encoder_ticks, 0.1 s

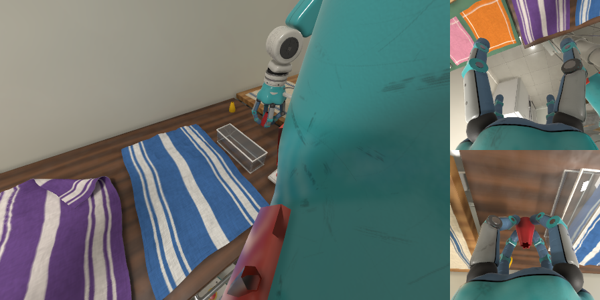R joints 23 99 -76 119 69 -38 10, 214 -509 936, 0 1 -100, 90 44 0, 27, tips 0 -20 123, 20 0 124, 0 20 124, -19 0 123. L joints 79 63 -44 109 -76 113 -25, 405 260 1310, 0 0 -100, 0 -100 0, 126, tips 0 73 123, 73 0 123, 0 -73 123, -73 0 123. Torso joints 632. Base. Head -60 45. Camera 117 -70 1228, 36 -61 -71, -86 -51 0
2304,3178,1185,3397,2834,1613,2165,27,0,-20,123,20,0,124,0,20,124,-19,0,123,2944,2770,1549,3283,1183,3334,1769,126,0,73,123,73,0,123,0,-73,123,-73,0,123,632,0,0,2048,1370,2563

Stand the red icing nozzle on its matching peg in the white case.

2259,3184,1184,3506,2677,1597,2333,12,0,-14,121,11,0,120,0,11,120,-12,0,120,2944,2770,1549,3283,1183,3334,1769,126,0,73,123,73,0,123,0,-73,123,-73,0,123,632,0,0,2048,1371,2563
